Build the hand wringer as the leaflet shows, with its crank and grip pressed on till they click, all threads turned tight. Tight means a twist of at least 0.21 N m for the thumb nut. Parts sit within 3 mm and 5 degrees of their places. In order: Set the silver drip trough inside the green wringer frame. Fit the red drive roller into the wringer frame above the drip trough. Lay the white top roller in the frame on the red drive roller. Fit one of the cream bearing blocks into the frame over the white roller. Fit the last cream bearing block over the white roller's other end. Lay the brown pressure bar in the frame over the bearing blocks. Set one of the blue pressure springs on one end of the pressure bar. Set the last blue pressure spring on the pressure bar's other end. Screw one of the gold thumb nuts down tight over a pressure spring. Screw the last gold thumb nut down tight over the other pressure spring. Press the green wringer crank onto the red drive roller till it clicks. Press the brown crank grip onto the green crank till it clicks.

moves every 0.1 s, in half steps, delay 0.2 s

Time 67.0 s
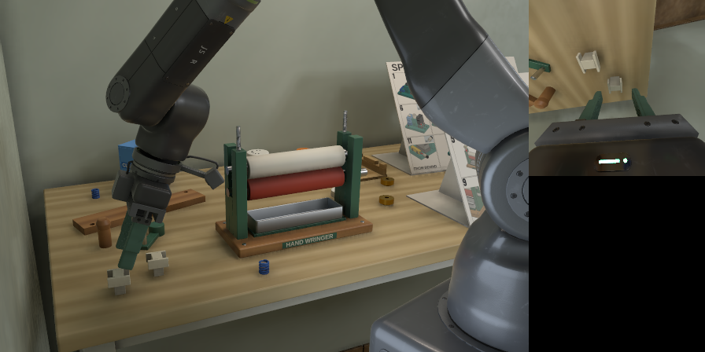C518 R446583424464593489530500405054e509449402

R492534498500500500460
R498520499500500500460
R501508498500500500460
R503500499
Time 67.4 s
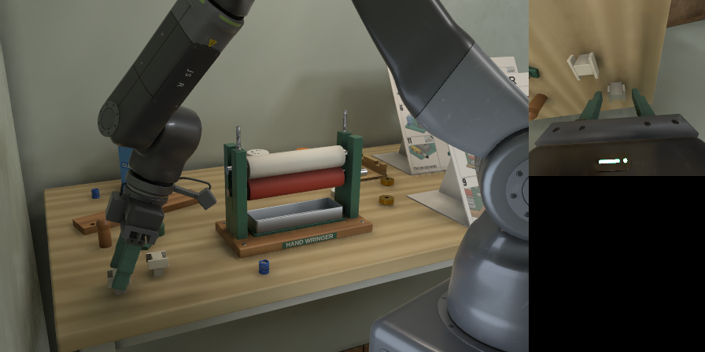C518 R444591424464593489530500405054e502455404

hold
R502498501500500500467
hold
R503498499
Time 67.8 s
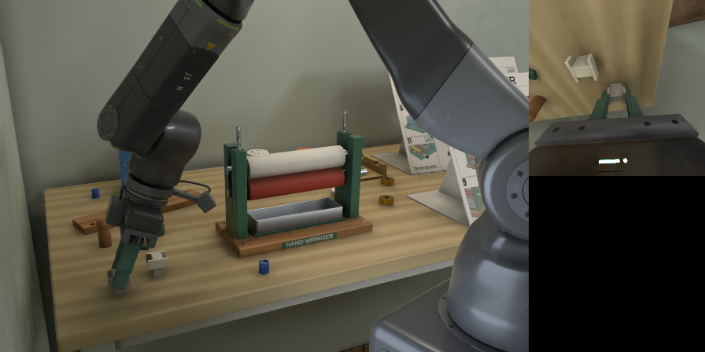C518 R444592424464593489530500405029e501455404

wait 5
R504498500
hold
hold
hold
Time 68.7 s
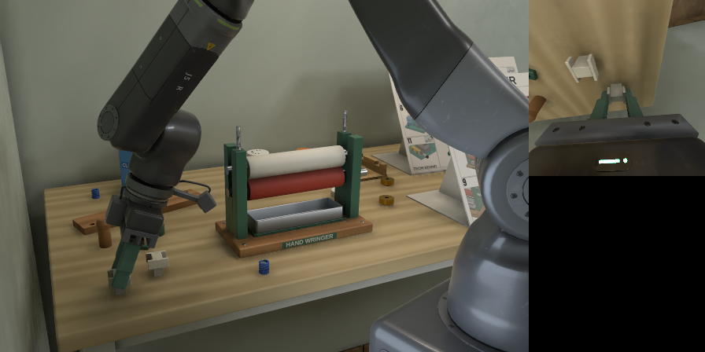C518 R444592424465593489530500405029e502455404

R503472506502504501500
R508446518502512501500
R516432539500526500500
R521432563500538500500
R526430584500548500500
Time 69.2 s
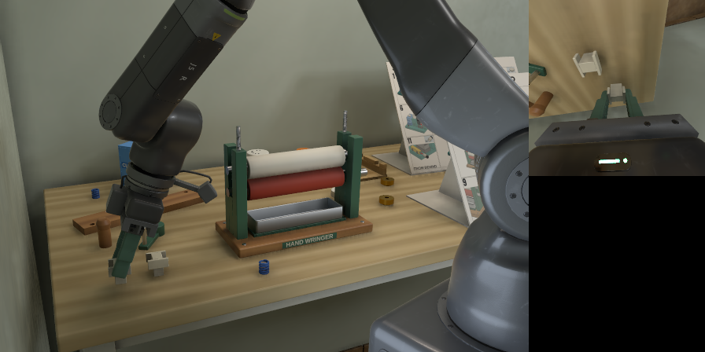C518 R444586426464593491526500403029e505452403

R531428594500554500500
R534426598500558500500
R535424596500558500500
R539424592502560501500
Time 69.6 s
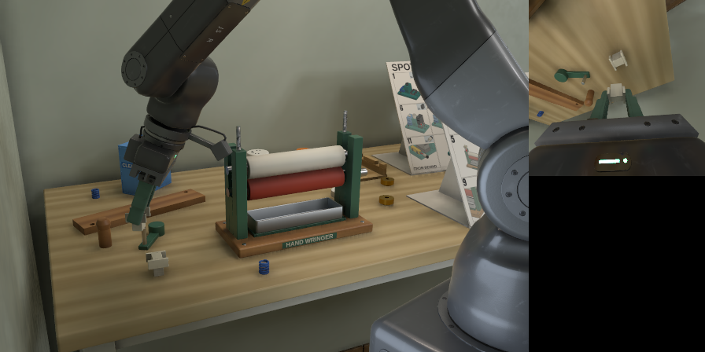C518 R449571443463593503492500400029e517444405

R551424584502564501500
R569422569500568500500
R584424551500568500500
R596436521501564498500
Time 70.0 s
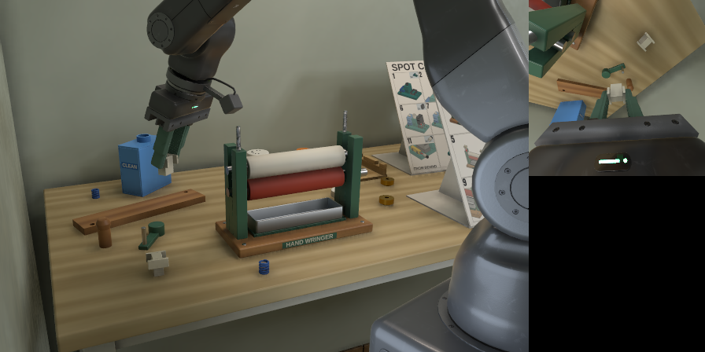C518 R457557461466593517454499411029e528439405

R601452496501558498500
R585480484500544500500
R562502485500532500500
R533516491
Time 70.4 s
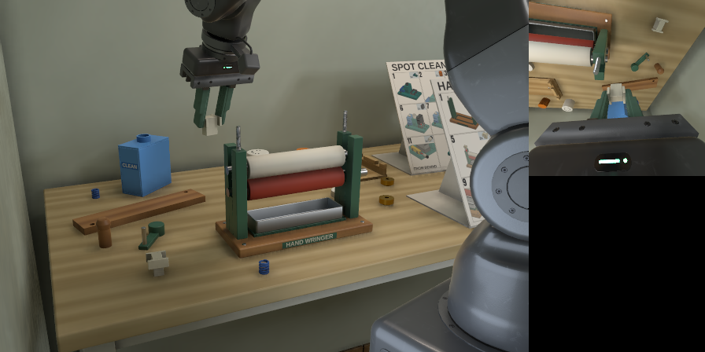C518 R475542469478593530418500443029e543433399

R512516495
R503510499500502500500
hold
R501500498500500500500
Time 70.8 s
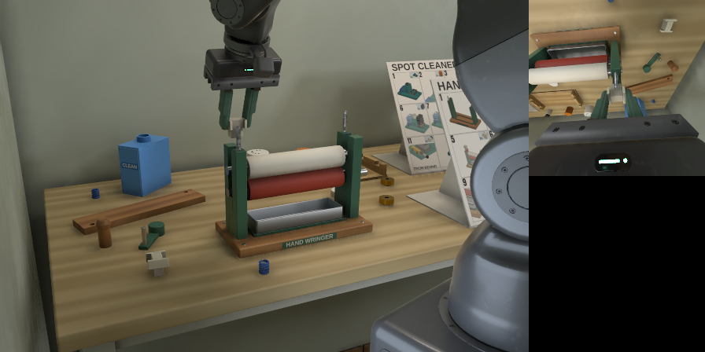C518 R486543467485593534409500460029e546431397

hold
hold
hold
R500500500
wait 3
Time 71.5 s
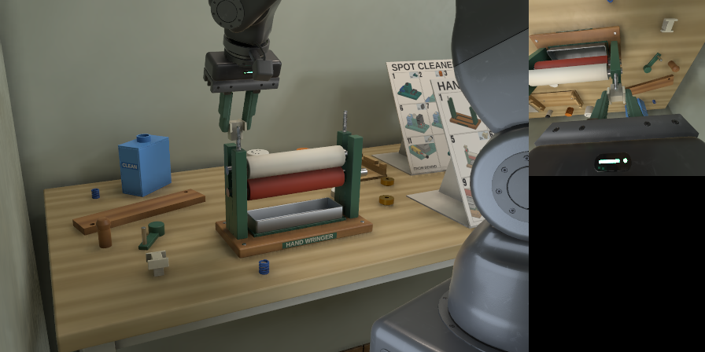C518 R486544467485593534408500460029e546432397

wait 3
R501510498
R501520498
R501524498
R500520500
R501520498
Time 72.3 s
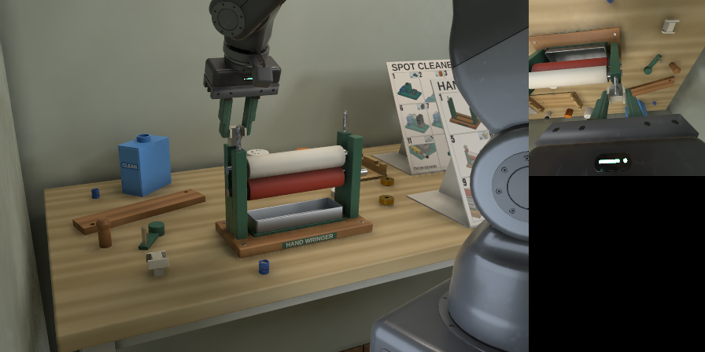C518 R486546467485593534408500460029e545432398

R503522499
R503518499
R501512498
R499510497
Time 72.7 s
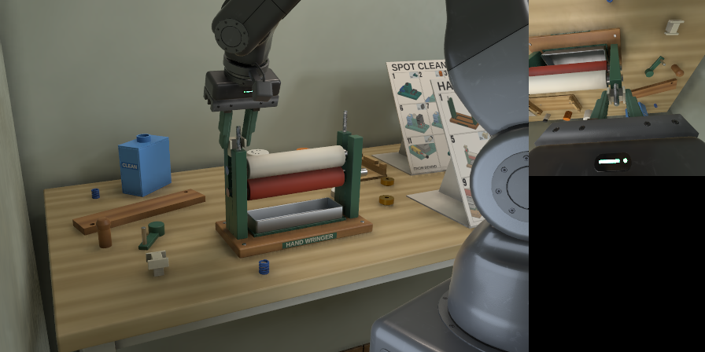C518 R486552467485593534408500460029e542433400

R499508497
R499508497
R501508498
R501508498
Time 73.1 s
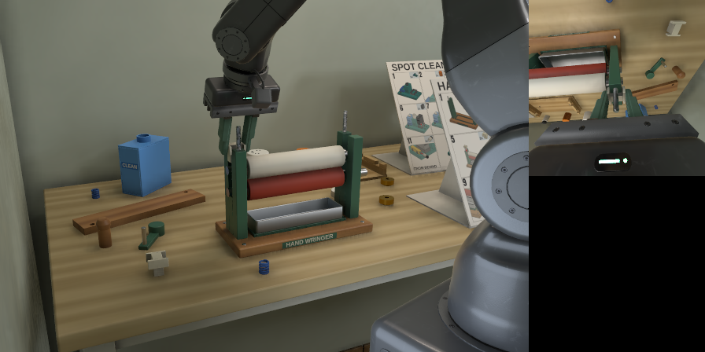C518 R486554467485593534408500460029e540434401

R501504498
R501502498
hold
hold
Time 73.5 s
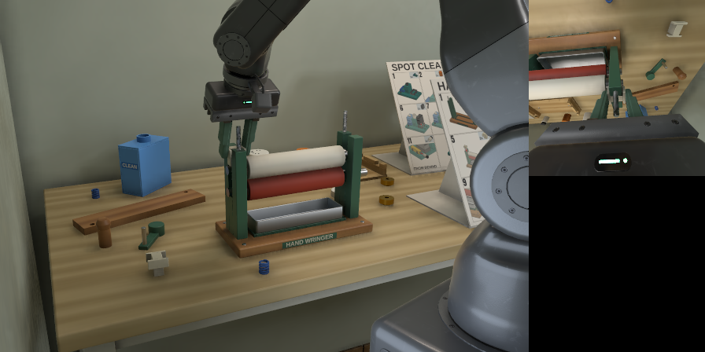C518 R486555467485593534408500460029e539434402

hold
R501498498500500500513
hold
hold
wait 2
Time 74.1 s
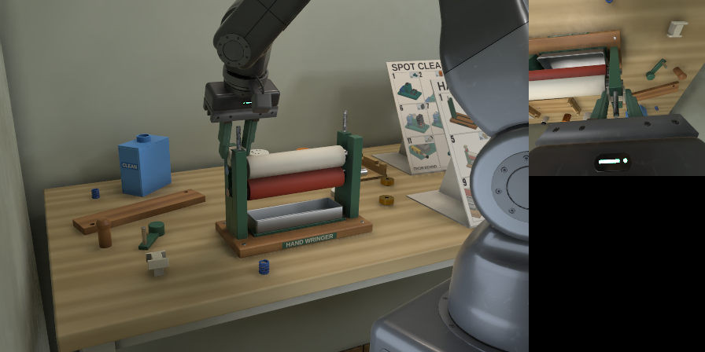C518 R486555467485593534408500460039e539434402

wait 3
R505478484500496500500
R509460464500488500512
R508464433500468500500
R505484411500450500500
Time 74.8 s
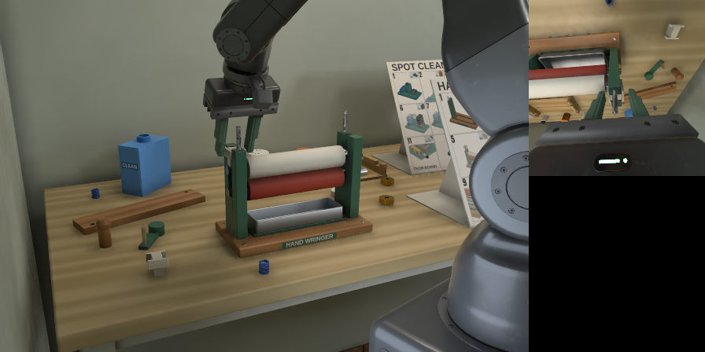C518 R486552465484593534409500458042e540434400

R496502399500434500500
R484518403500424500500
R466536427498422499500
R451554453498422499500
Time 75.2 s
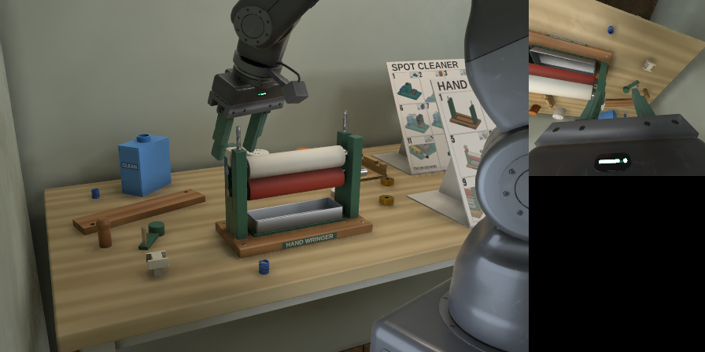C518 R486550446472593525433500426054e551430391

R439566478499426502500
R431572495499430502500
R429574503500430500500
R430576506500432500500
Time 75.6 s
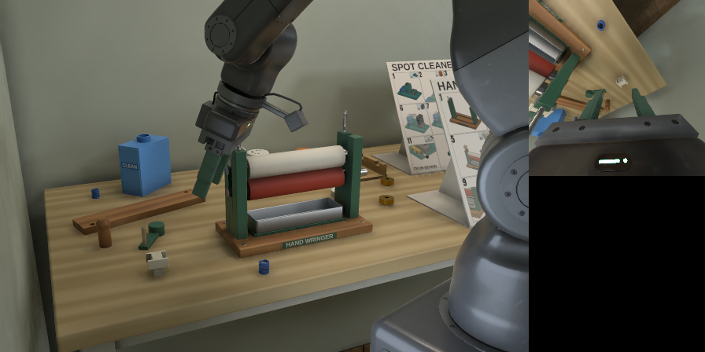C518 R475562437463593507483500401054e541432395

R443568507500444500500
R461556503500462500500
R479538500500480500500
R492524498
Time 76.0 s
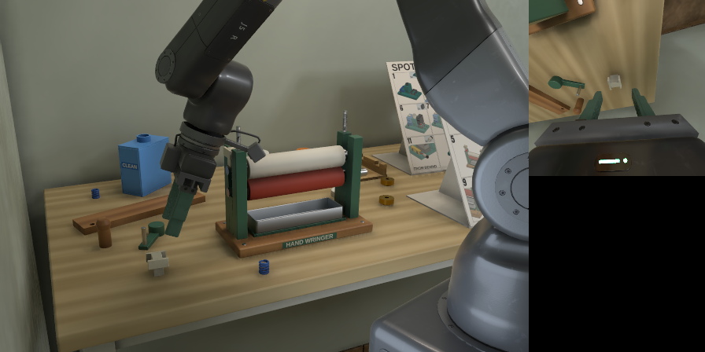C518 R461578438464593490527500404054e520443408

R498510499501498503500
hold
R503500499500500500500
hold
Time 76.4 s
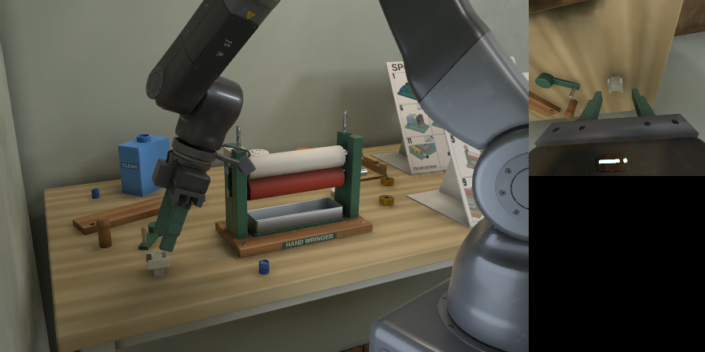C518 R458583438464593488533500406054e514448411

hold
R497510498
R488528500
R487538499
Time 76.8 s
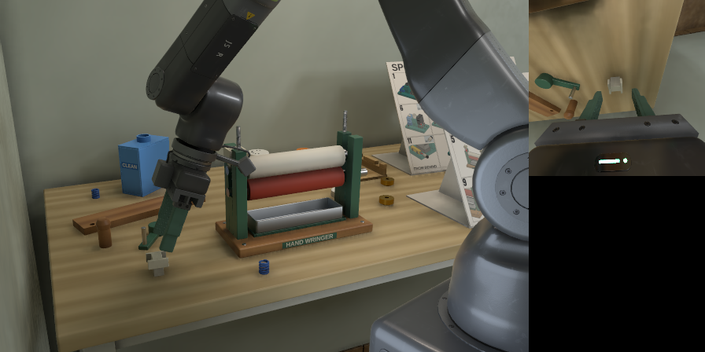C518 R458583438465593488533500406054e514448411

R489536498500502500460
R495526497500502500460
R498512499502500501460
R503502499502500501460
